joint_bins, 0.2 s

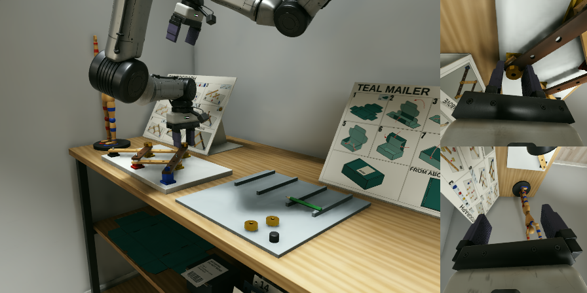R joints 54 -17 -57 73 39 -90 10, 494 237 396, 15 34 -93, -85 53 6, 94. L joints 3 20 -24 90 19 -85 54, 390 233 66, 0 0 -100, -53 85 0, 35. Torso joints 542. Camera -702 146 336, 97 -3 -25, -3 -100 -1

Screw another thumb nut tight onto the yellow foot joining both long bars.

128 128 128 128 128 128 128 255 128 127 129 128 127 127 134 0 128
